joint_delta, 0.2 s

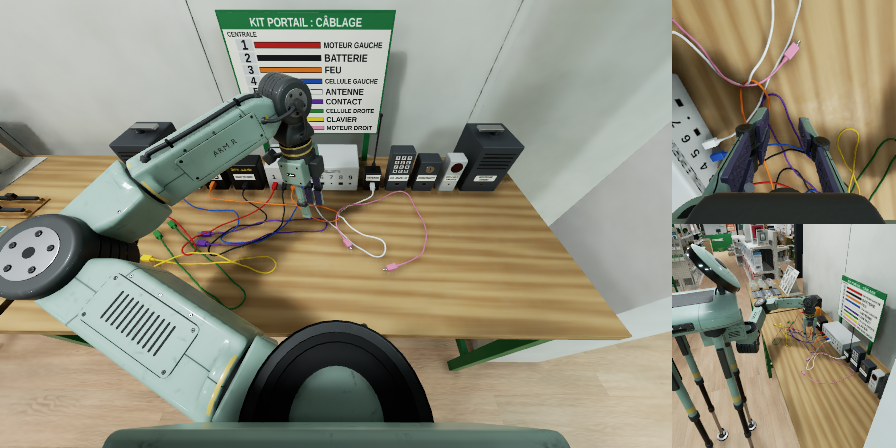R joints -71 99 72 116 -111 -100 61, 625 64 106, -3 -9 -100, -94 34 0, 38. Torso joints 580. Base. Head 0 50. Camera 233 0 505, 64 0 -77, 0 -100 0

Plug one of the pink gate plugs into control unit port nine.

R542480511543508501567500
